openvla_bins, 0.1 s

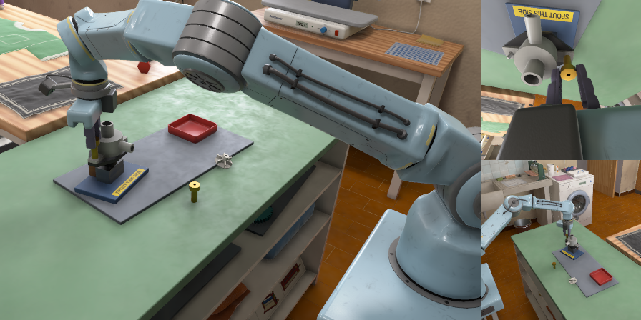R -283 -48 900, -9 85 52, -3 52 -85, 21. Base. Camera 586, 9 -85 -52

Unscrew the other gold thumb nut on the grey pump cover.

126 127 128 132 93 107 56 128 128 128
